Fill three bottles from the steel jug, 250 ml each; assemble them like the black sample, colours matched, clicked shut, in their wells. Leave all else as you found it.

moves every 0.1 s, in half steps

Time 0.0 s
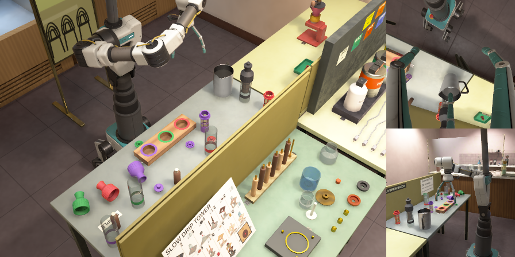C547 R493822694500600500572500570175t500404700i583548700m417548700e461768613

R499498501
R503498486500506500500t500506500i495497500m505497500e490488484
R509496460500516500500t500512500i490494500m510494500e475472463
R516492428500528500500t500512500i490494500m510494500e465474442
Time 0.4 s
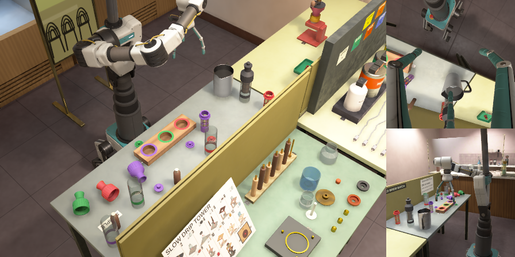C547 R494822690500600500575500566160t500413700i575543700m425543700e460766611

R520490401500538500500t500511500i491495500m509495500e458486426
R524492386500542500500t500511500i490495500m510495500e458498421
R527492377500546500500t500511500i490495500m509495500
R527492377500546500500t500511500i491495500m509495500
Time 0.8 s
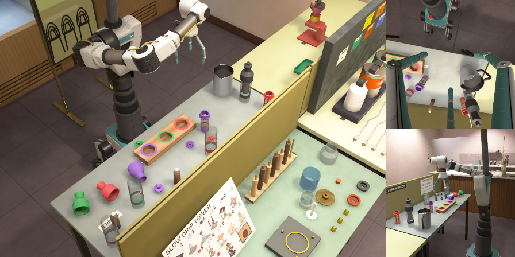C547 R498820671500600500589500545133t500428700i563537700m437537700e452764598

R529492378500548500500t500511500i491494500m509494500
R529494378497546500500t500511500i491494500m509494500
R529496378497546500500t500511500i490494500m510494500
R527496380497546500500t500511500i490494500m510495500
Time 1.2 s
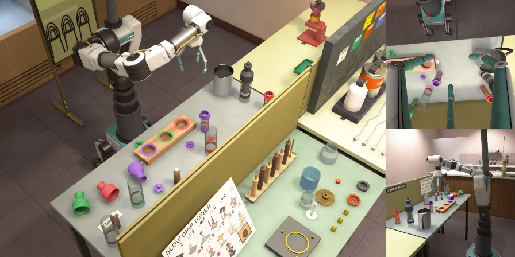C547 R503820649500600500598500519105t500442700i551529700m449529700e444765587

R527496380500546500500t500511500i490494500m510495500
R530496380500546500500t500512500i490494500m510494500
R530498380500548500500t500505500i490495500m510494500
R530500380499548499500t500505500i496498500m504497500e466500469
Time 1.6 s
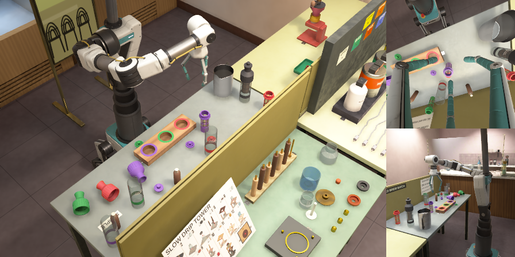C547 R508819628500600501600500491078t500454700i539522700m461522700e437766579

R529500381499546499500t500501500
R529502378497546500500t500508499i493496499m507496499
R530502380497546500500t500502500i498499500m502499500
R529506378497546500500t500506499i492495499m508496499
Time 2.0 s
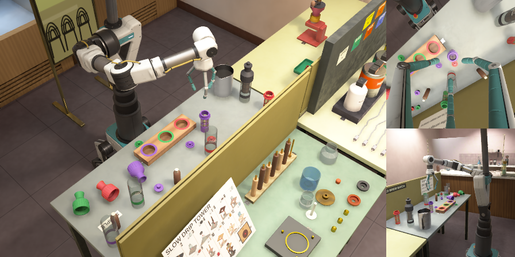C547 R513820607500600500593500464068t500459699i535520699m465520699e432766575

R529510381499546499500t500498500i502501500m498501500
R526514381499546499500
R526520381499548499500
R527532386499546499500
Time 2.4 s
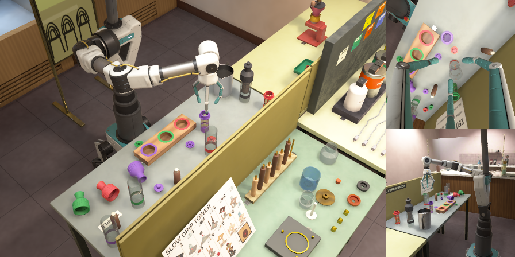C547 R518823586500600501579500439071t500458699i536521699m464521699e431768573

R526546393499544499500
R521556414497534500500
R511560443499522501500
R506548472
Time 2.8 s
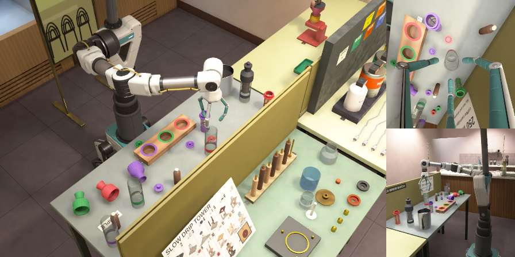C547 R521833571500600501567501425071t500458699i536521699m464521699e433773573

R501530490
R501512499499500499500
hold
hold
hold
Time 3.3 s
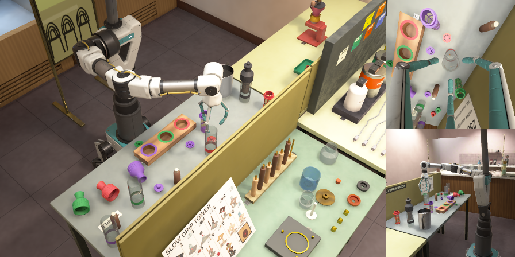C547 R521836570500600500566500425071t500458699i536521699m464521699e433775573

hold
hold
R499496507
R499494507
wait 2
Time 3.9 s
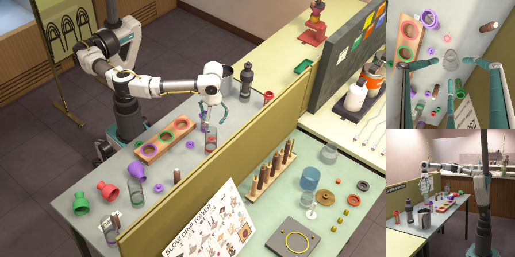C547 R521835571500600500566500425071t500458699i536521699m464521699e432775573

hold
R500522503
R499546501
R499574501
R497584500t500502500i498499500m502499500
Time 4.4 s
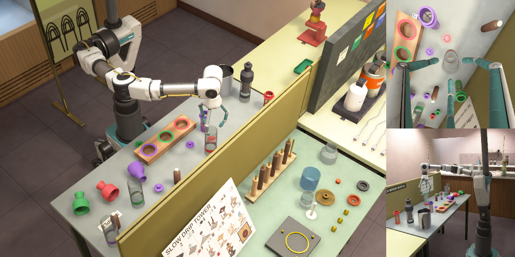C547 R521842570500600500566500425071t500458699i536521699m464521699e432778571

R497578503t500508500i493496500m507496500
R497564503t500512500i490494500m510494500
R497540503t500504500i495497500m505497500
Rt500507499i489494498m511494498
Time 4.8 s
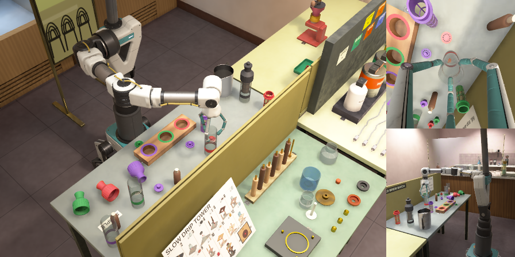C547 R521853570500600500566500425055t500467699i530517699m470517699e431784570

Rt500511497i483491496m517491496
R500502503t500512497i483490496m517491496
Ri484491496
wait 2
R499480504500504500500
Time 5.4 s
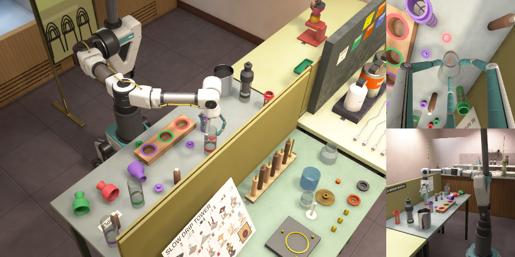C547 R521854571500600500566500425052t500468699i528516699m471516699e431785570

R491460511500508500500
R473440532500516500500
R452432556500524500500e460462480
R432438579500528500500e452462474
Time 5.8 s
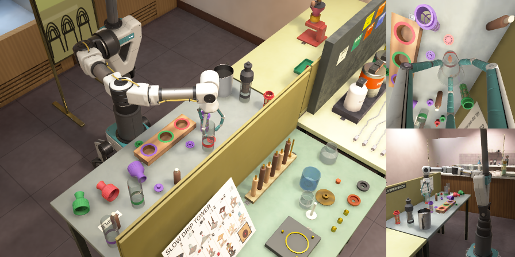C547 R517847575500600500560500420052t500468699i528516699m471516699e428781568

R423448588500532500500
R421458593501532501500
R421464596501534501500
R421472599501534501500
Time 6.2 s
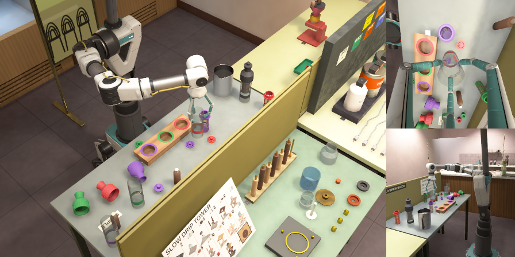C547 R504839589501600500544499410052t500468699i528516699m471516699e419775564

R421480599501534501500
R422496597501532501500
R429508590501530501500e482496493
R445520572501522501500e486498494
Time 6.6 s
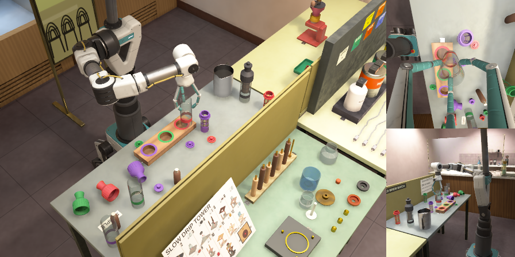C547 R491838606501600500526499403052t500468699i528516699m471516699e414774562

R463524548501514501500e493506496
R482520527
R493512513
hold
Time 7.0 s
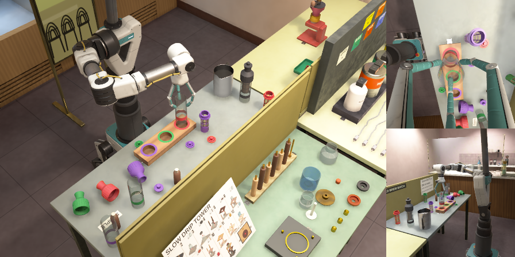C547 R486842612500600500520500402052t500468699i528516699m471516699e413774561

hold
R500498503
R500498503
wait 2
R500514503496500501500
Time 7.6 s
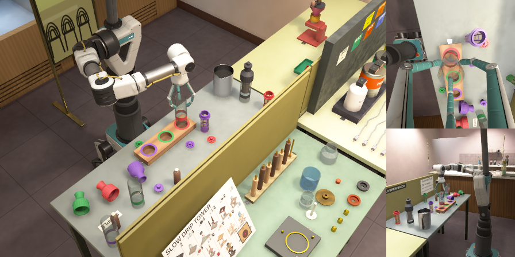C547 R486842612500600500520500402052t500468699i528516699m471516699e413774561

R501532501
R501544501496500501500
R501544501
R500532503
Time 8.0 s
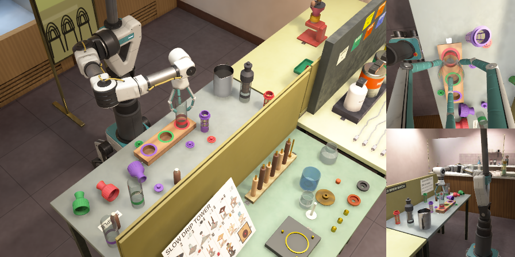C547 R486850611499600498520498402052t500468699i529516699m471516699e414777561

R500518503
R500506503
hold
R500498503
hold
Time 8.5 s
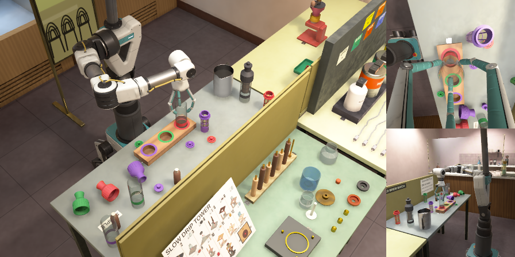C547 R486852611500600498520498402052t500468699i528516699m471516699e414779561

hold
R500500503t500505499i492495498m508496498
Rt500501500i500500501m500500501
Rt500499500i501501500m499500500
R500492503t500498500i501501500m499501500
R500468503t500498500i502501500m499501500
R499438501500502500500t500497500i502501500m498501500
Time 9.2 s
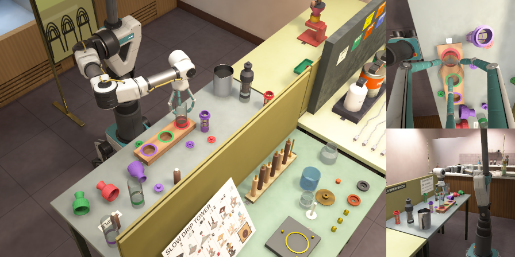C547 R486851611500600498520498402057t500465699i530518699m469517699e414778561

R496406493499508499500t500494500i505503500m495503500
R490392479500518500500t500497501i502501500m498502500
R479402448500530500500t500495501i504502500m496503500e452456491
R466426415500538500500e428468481
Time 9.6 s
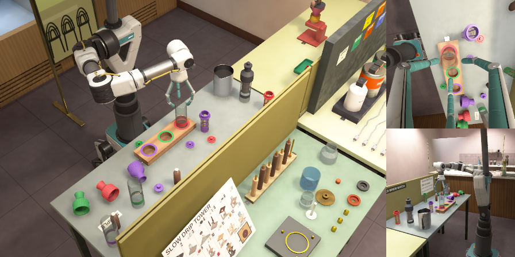C547 R485834608500600498511498401066t500460700i534520699m466520699e411771561

R454452391500544500500
R449470381500546500500
R448480377500548500500
R449486375500548500500
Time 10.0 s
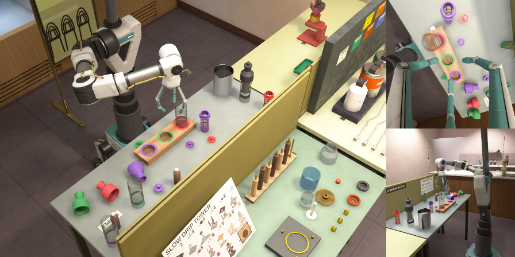C547 R477828588500600499484499401071t500458700i536521699m464521699e395769557

R448488377499548501500
R448490377499548501500e421508489
R449492378497546500500e428504493
R448492377499546499500
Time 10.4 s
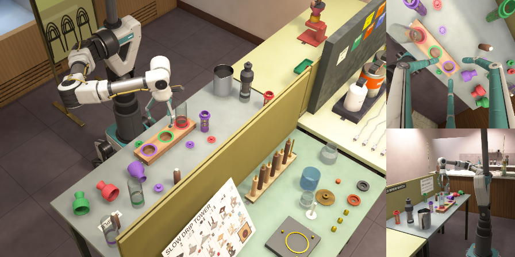C547 R468827566499600499457499410071t500458700i536521699m464521699e382770554

R447492378499546499500
R445494377500548500500
R447496378500548500500
R448498377500548500500
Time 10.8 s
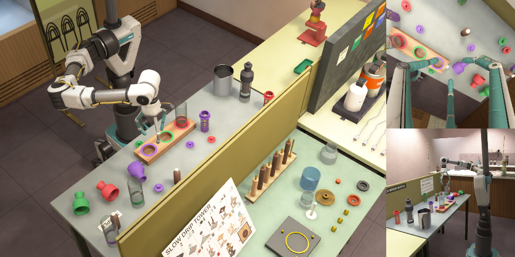C547 R459826544500600500434500425071t500458700i536521699m464521699e372772554

R448500377497546500500
R445502377497546500500e479504499
R447506378497546500500e486502500
R447512378500548500500
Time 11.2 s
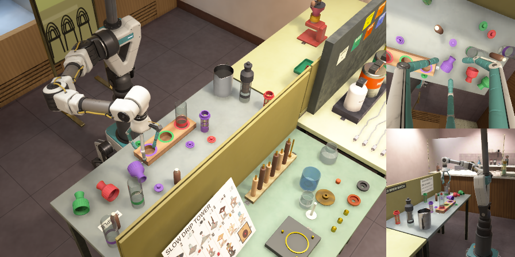C547 R449827523500600500416500446071t500458700i536521699m464521699e368773554

R448524382500546500500
R451540391499542501500
R463548418497530500500
R476550448
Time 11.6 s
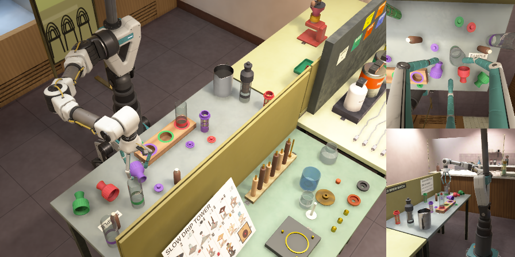C547 R441833503500600501405500469071t500458700i536521699m464521699e369776553

R489536477497506500500
R496520493
hold
hold
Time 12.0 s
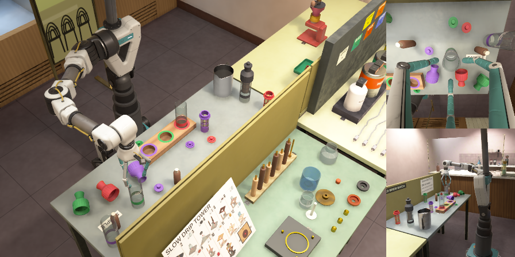C547 R440838500500600500404500472071t500458700i536521699m464521699e368778553

hold
R500516500
R501538496
R500562497
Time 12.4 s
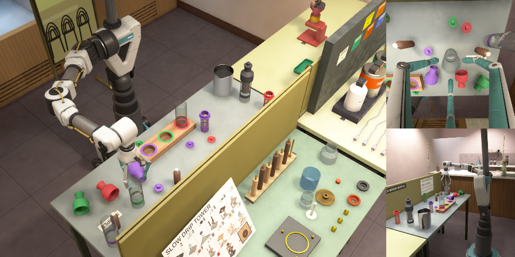C547 R440842499500600500404500471071t500458700i536521699m464521699e368779553

R499572499t500503500i498499500m502499500
R499568501t500509500i493496500m507496500
R500554503t500502500i499499500m501499500
R500532503t500505499i493496499m507496499
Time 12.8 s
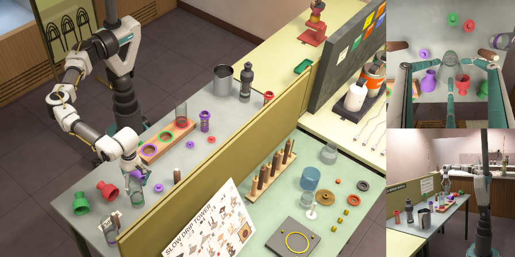C547 R440854499500600500404500471062t500463700i532519699m467519699e368784552

Rt500510497i487492497m514492497
R499502504t500516497i481489496m520489496
Rm516491496
hold
R500498503i484491496
Rm514490496
